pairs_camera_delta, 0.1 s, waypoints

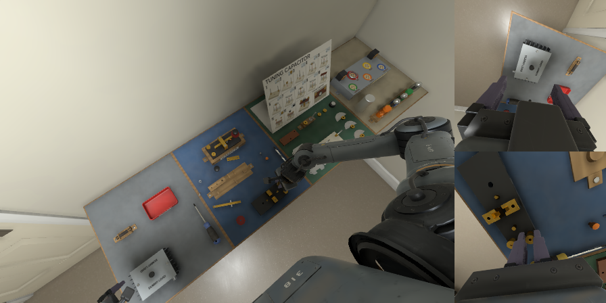R 242 146 923, 0 36 93, -39 -86 33, 17. L -298 453 613, 0 23 97, -69 -70 17, 94. Base. Head -36 69. Camera 955, 0 -36 -93

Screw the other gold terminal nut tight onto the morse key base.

R: position x=+0 y=+2 z=+4 rotation rx=+0.0 ry=+0.1 rz=+0.4 grip=-9 | L: position x=+0 y=+0 z=-1 | base forward=+0 left=+0 turn_left=+0.1 | head pan=+0.1 tilt=+0.0
